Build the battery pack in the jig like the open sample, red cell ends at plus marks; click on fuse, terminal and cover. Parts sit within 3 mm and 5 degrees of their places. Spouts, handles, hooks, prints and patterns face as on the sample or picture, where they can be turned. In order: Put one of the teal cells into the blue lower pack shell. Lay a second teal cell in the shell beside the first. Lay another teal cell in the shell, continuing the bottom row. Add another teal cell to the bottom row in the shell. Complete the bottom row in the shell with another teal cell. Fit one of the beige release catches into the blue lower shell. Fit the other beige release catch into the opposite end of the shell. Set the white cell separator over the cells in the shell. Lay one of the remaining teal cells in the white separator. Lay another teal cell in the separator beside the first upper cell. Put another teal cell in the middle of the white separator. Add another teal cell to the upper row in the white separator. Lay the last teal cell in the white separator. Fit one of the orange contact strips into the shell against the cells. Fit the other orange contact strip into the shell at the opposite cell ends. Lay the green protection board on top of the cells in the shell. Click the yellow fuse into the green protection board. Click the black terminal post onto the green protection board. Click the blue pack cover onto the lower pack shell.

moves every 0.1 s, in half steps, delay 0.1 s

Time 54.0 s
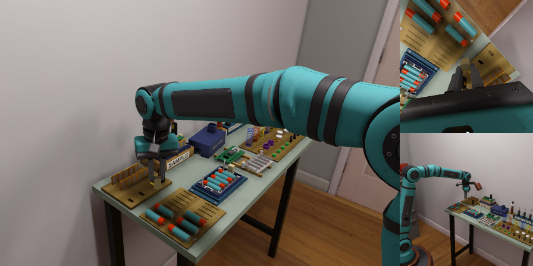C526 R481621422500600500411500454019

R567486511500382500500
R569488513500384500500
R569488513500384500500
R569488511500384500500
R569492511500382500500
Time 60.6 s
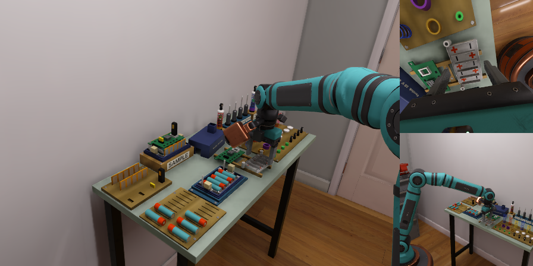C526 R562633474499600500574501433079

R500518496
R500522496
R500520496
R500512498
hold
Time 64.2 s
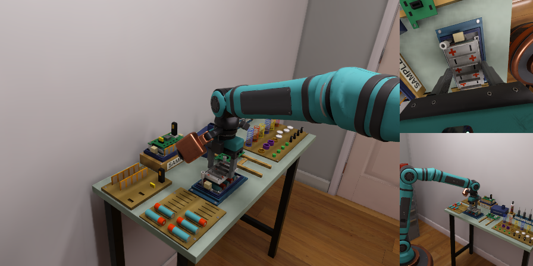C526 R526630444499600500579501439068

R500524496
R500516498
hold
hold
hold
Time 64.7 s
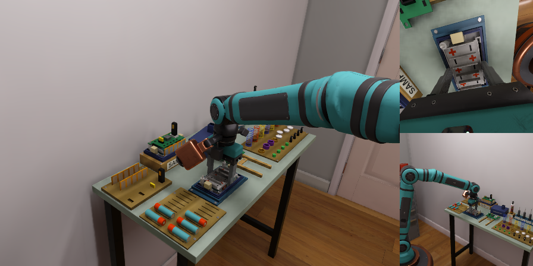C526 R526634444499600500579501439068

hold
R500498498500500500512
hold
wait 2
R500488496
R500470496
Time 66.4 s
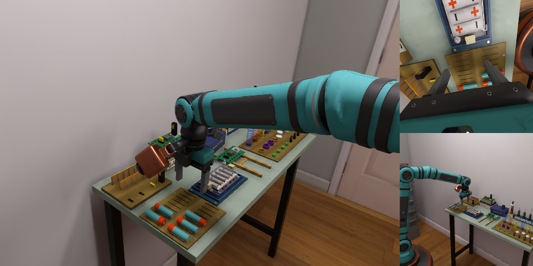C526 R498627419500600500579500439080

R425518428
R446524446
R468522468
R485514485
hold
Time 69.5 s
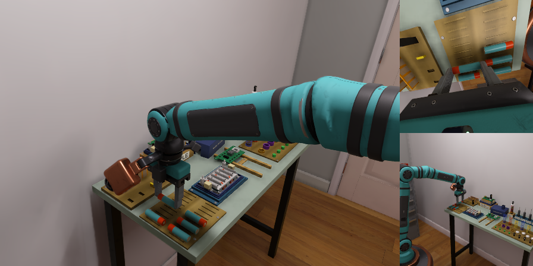C526 R490627411500600500579500438063

R586458582
R594472587
R596482589
R596490589
R594496591
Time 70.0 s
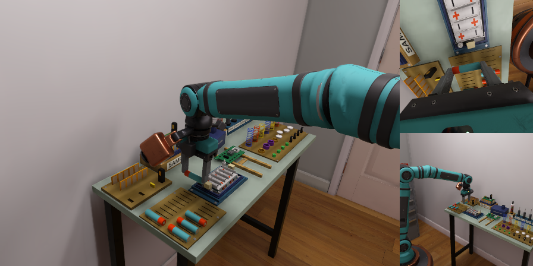C526 R509620429499600499579500438063

R594502591
R594508589500498498500
R592516585
R577524572
R554534552
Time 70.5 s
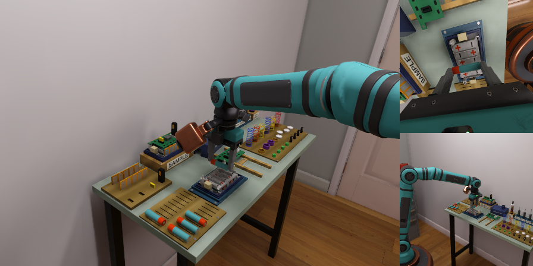C526 R528623448499600499579500439063

R532530528
R515518511
R504506502502500500500
hold
hold
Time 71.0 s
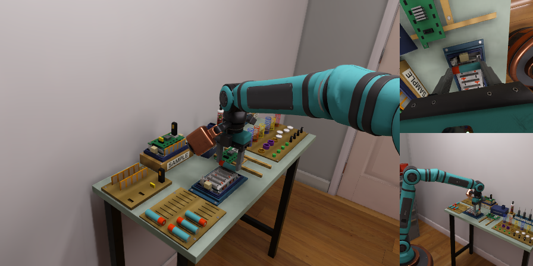C526 R532627452500600499579500439063

hold
hold
R500496496
R498496496
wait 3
R498502498506500506500
R496506498509500513500
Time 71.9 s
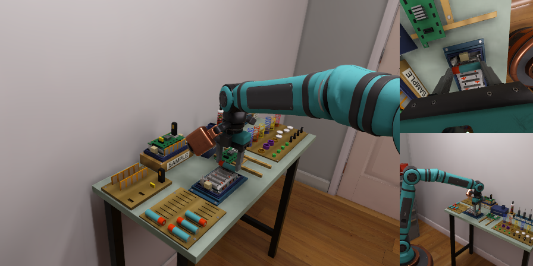C526 R532627452500600500579500439063

R498508496511500515500
R500508496509500511500
R502506496504500504500
R502504496498500498500
R500506496493500491500
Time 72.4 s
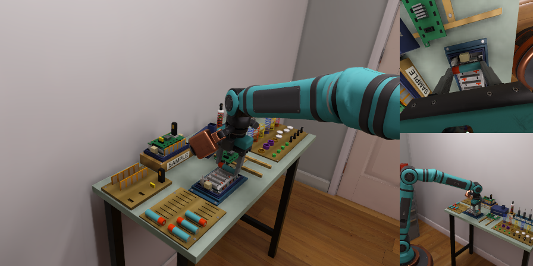C526 R532629452492600505579509439063

R500506498489500485500
R498504498491500487500
hold
hold
hold
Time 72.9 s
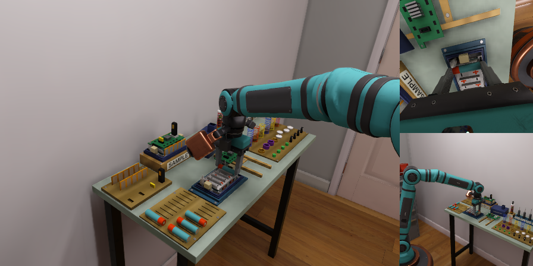C526 R532631452500600499579500439063

R500498498500500500511
hold
hold
hold
R500486496
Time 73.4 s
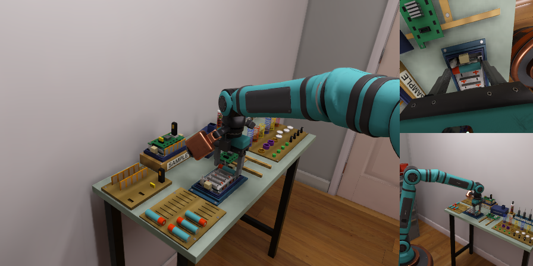C526 R532631452500600499579500439074

R500468496
R492454477
R474452446
R458464413
R446476390
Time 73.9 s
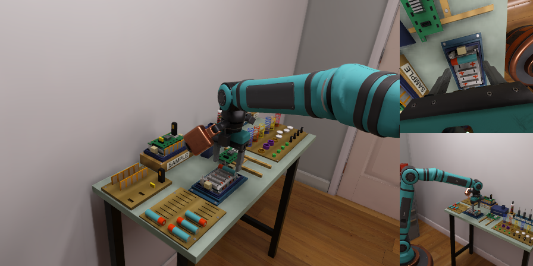C526 R528624445500600499579500439074

R444490382
R443498378
R443504378
R443510378
R442516382
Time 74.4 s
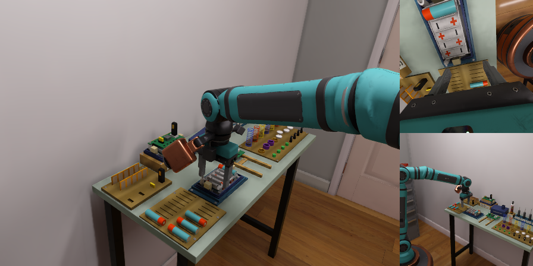C526 R516623419500600500579500439074

R444524386
R453532404
R467540429
R483536459
R493522481
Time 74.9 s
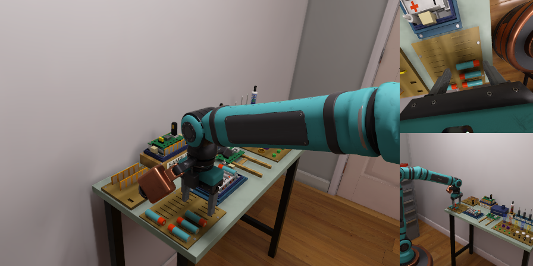C526 R507631401500600500579500439074

R498506494500500500500
hold
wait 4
R502500500
hold
hold
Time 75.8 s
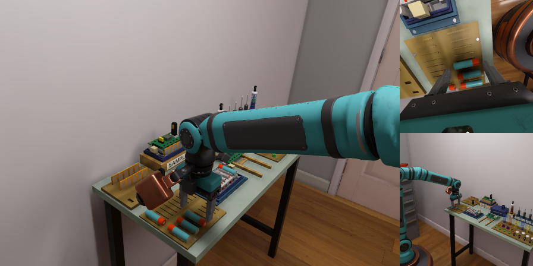C526 R507632400500600500579500439074

hold
R502508498
R502518498
R502524498
R500522500
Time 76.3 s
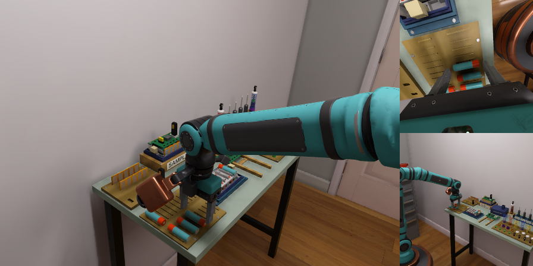C526 R507635400500600500579500439074

R500514498
hold
hold
hold
R502496500500500500486
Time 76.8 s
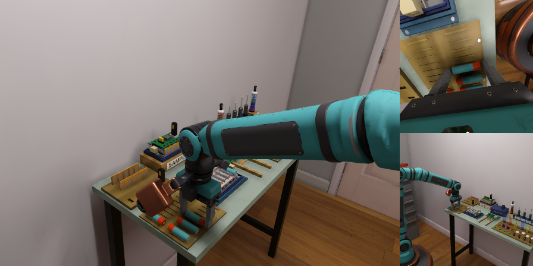C526 R507637400500600500579500439074

hold
hold
hold
R500494498
R502480500
R505462508
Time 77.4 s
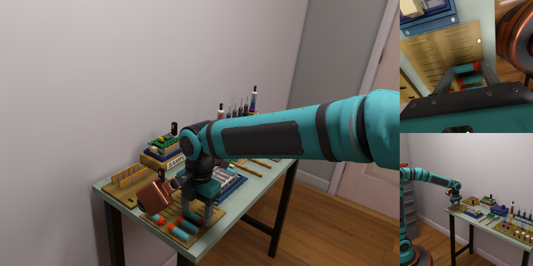C526 R507636400500600500579500439063

R516442529
R528432556
R540436583
R547448600
R552462608500500500500
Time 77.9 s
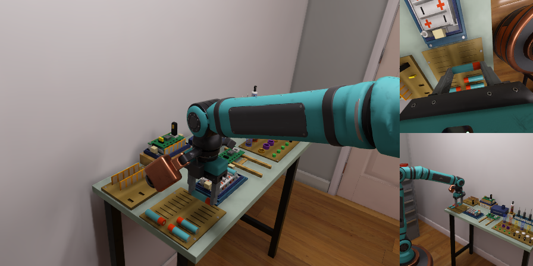C526 R513624413500600499579500439063

R554472612
R554480614
R554488614
R552504610
R549520600
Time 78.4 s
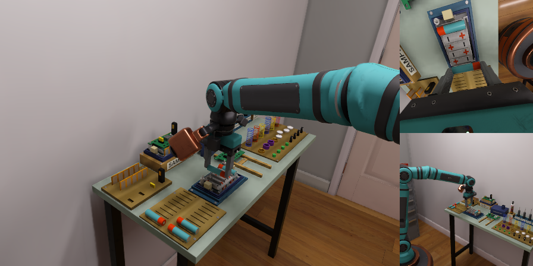C526 R524620437499600499579500439063

R535536573
R521542544
R509530517
hold
hold
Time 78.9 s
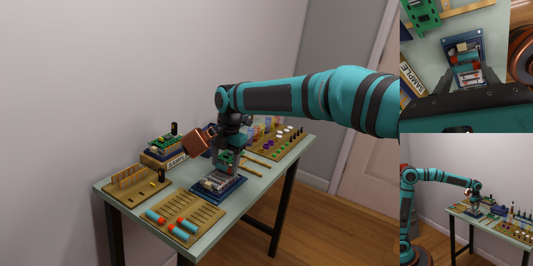C526 R529627448500600499579500439063

R500498496
hold
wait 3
R498496496
hold
hold
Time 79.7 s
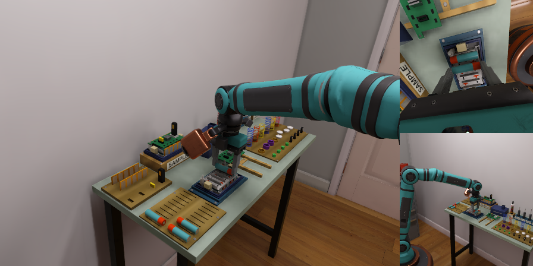C526 R529627448500600500579500439063

hold
R500502498506500506500
R500506498509500511500
R502508498511500513500
R502508498509500511500
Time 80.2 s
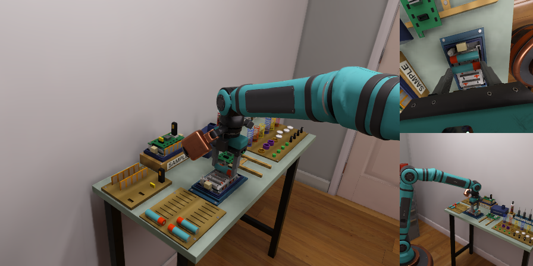C526 R529628447495600504579506439063

R502508496
R502504496500500500500
R500504496493500491500
R498506498489500485500
R498504500491500487500
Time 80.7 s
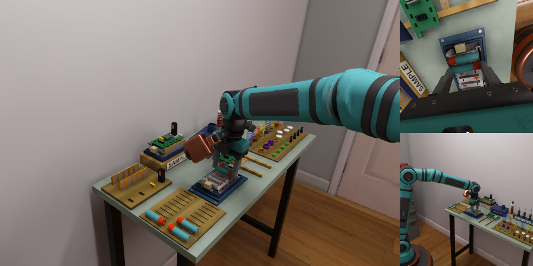C526 R529630447497600502579504439063

R500500500495500492500
hold
hold
hold
R500498496500500500511
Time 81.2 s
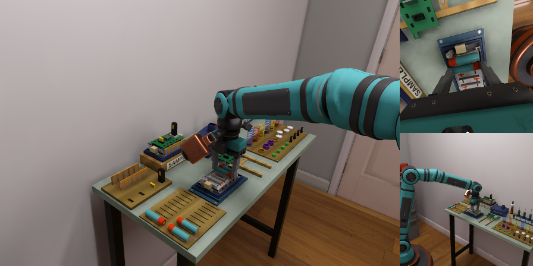C526 R529631448500600500579500439063

hold
hold
hold
R498486498
R498468498
R489452479
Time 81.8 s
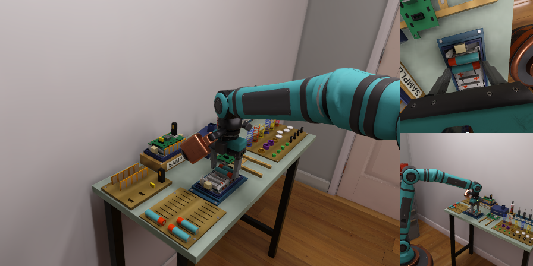C526 R529629447500600499579499439074

R474448448
R458460413
R446480390
R441498379
R439510377
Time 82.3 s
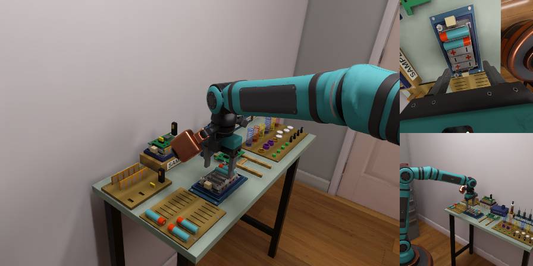C526 R520623430501600500579500439074

R439516377
R441520377
R443524380
R442526382500502502500
R449528396
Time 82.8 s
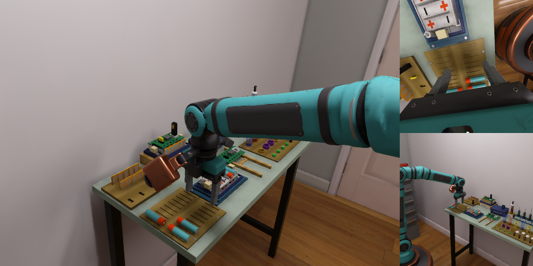C526 R507627405501600500579500439074

R460528417
R476524446
R488514473
hold
hold
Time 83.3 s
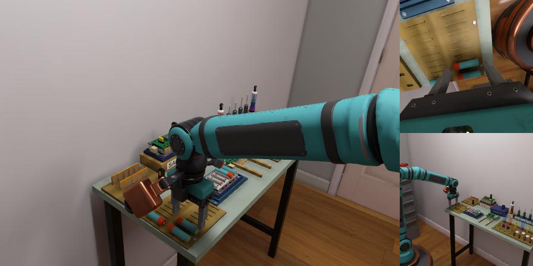C526 R502632393500600500579500438074

hold
hold
hold
R502498500
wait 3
R500510500
R500520498
R500526498
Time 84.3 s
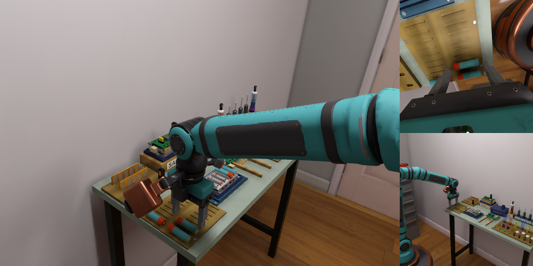C526 R502633393500600500579500438074

R502522498
hold
R502504500
hold
hold
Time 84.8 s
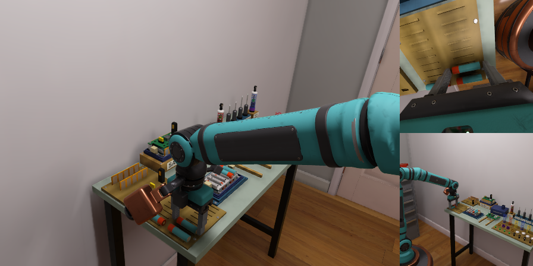C526 R502636393500600500579500438074

R500498498500500500486
hold
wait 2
R502488500
R502470502
R511450519
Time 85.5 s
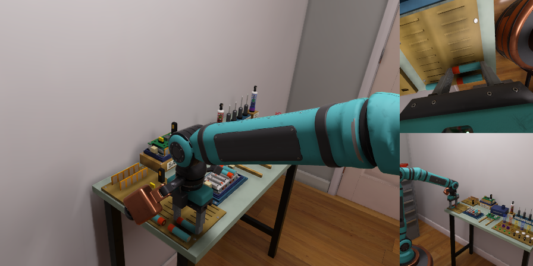C526 R502636393500600500579500438063

R525436546
R539438577
R549446600
R554458610
R558468615
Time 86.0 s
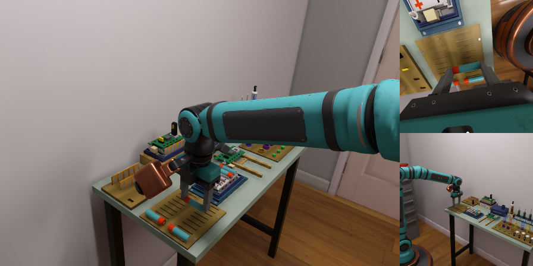C526 R508624407500600499579500438063

R560474617500498500500
R560482619
R558492618
R556508614
R547526594
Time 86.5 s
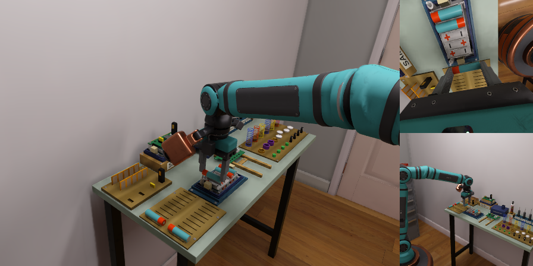C526 R520620432499600499579500439063

R534540563
R518538531
R505522510
hold
hold
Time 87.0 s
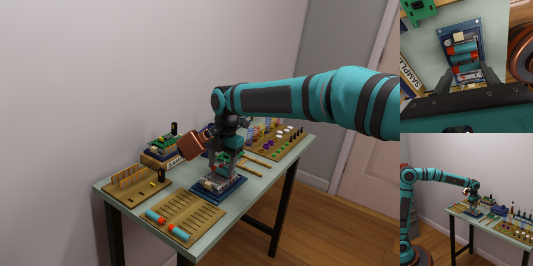C526 R526627444500600499579500439063

hold
hold
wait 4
R500502496506500506500
R498506498511502511500
R500508496513502513500
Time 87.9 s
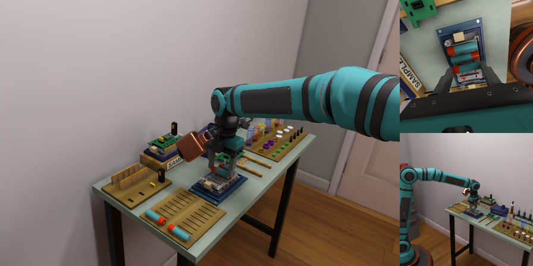C526 R525628443497600502579503439063

R500508498509502511500
R502506496
R502504496498500498500
R502504496493500489500
R498504498489500485500
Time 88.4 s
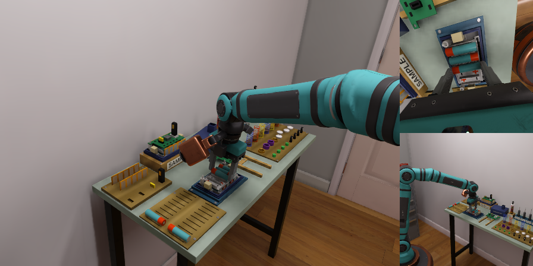C526 R526630443495600504578507438063

R498504500491500487500
hold
hold
hold
R500498498500500500511
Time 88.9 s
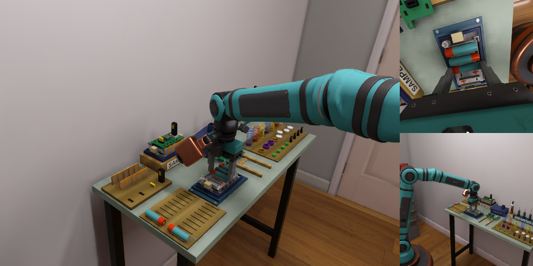C526 R526631443500600500579500438063

hold
hold
R500484496
R498464496
R480454476
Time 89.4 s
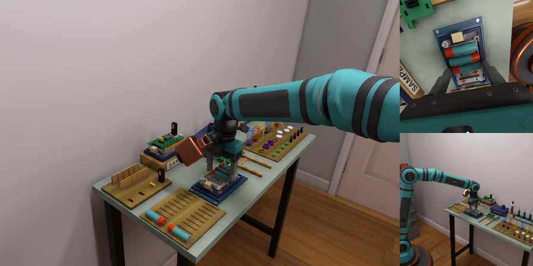C526 R525629443500600500579500438074

R450458448
R419474422
R405486407
R401498403
R399506400
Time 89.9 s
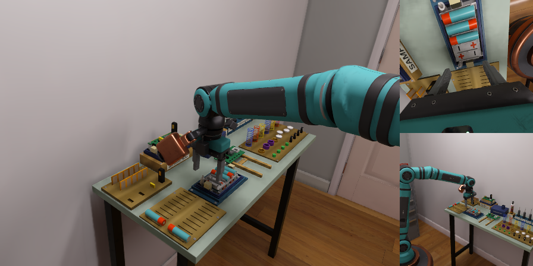C526 R510623429501600500579500438074

R399510402
R399512402500498502500
R401516403
R403522405
R418528418
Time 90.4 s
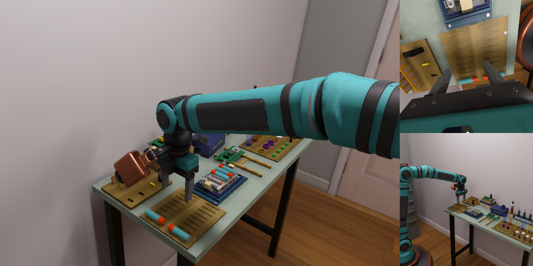C526 R488627408501600501579500439074

R438532439
R465526463
R483516483
hold
hold
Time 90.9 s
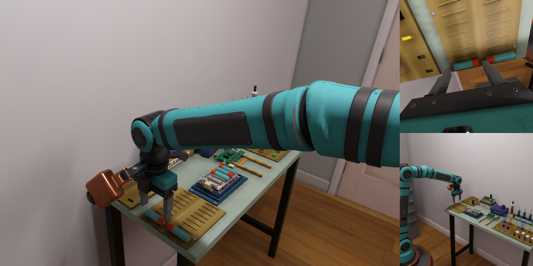C526 R480632400500600500579500439074

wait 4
R502498500
hold
hold
hold
R502508498
R502518498500498500500
R502524498
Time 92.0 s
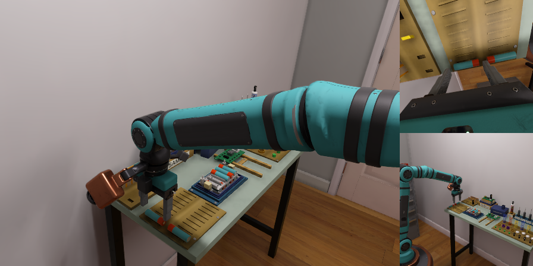C526 R480633400500600500579500439074

R500522498
hold
hold
R502500500
R502498500
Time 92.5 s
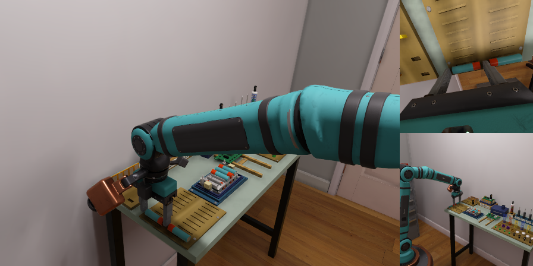C526 R480637400500600500580500439074

hold
R502498498500500500486
hold
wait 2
R502494500
R504478502
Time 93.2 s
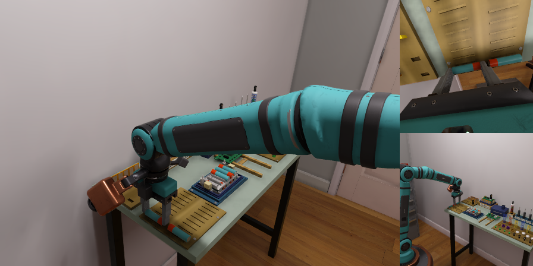C526 R480637400500600500580500439063

R511458509
R534442529
R560438555
R583442576
R594448585500502500500
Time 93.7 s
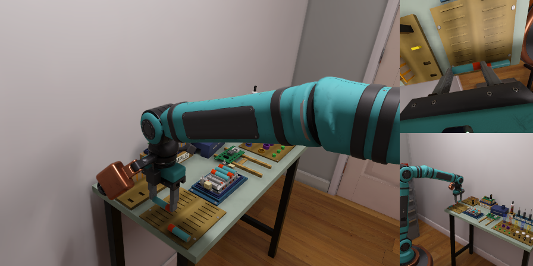C526 R488626407500600500580500440063

R598456589
R600460589
R602470592
R601478594
R598500589
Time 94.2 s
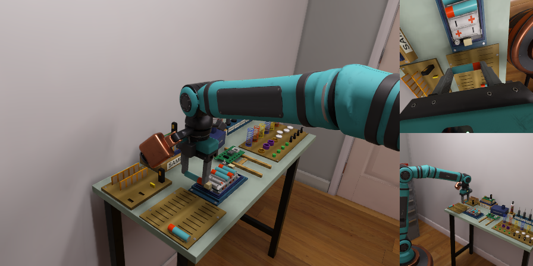C526 R509619427499600499579500439063

R590522583
R566542559
R540550535
R515538513
hold
